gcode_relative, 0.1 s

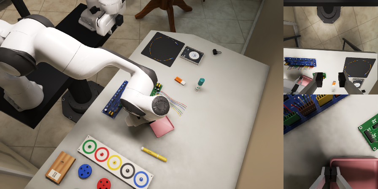R 703 -207 20, -28 19 -94, 56 83 0, 2. L 408 38 228, 0 0 -100, 0 100 0, 30. Camera 826 -552 859, -19 45 -87, 90 44 4

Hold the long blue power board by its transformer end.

T1 G91 G1 X-0.4 Y-1.0 Z0.0 A0.0 B0.0 C0.0 S16.4
T2 G91 G1 X0.0 Y-0.1 Z0.0
